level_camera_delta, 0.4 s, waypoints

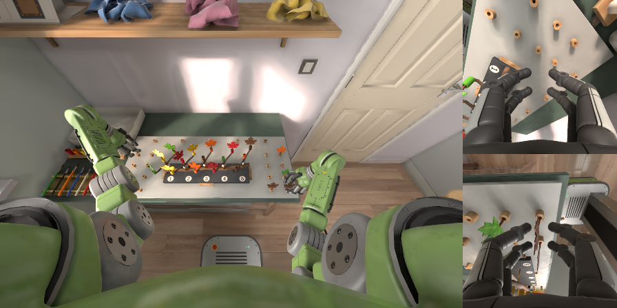R 296 745 289, -31 95 0, 0 0 -100, 26, tips 18 -21 146, 18 21 146, -18 21 147, -18 -21 147. L -495 645 446, 17 98 12, -59 0 81, 27, tips 19 21 147, 18 -22 147, -18 -21 147, -18 21 147. Base. Head 0 57. Camera 1629, 0 84 54, 100 0 0

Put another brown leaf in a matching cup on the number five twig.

R499503500500500500499t500501500i500500500m500500500r500501500 L500500500500500500501t500500500m500500500r500500500 B500500500 E500500
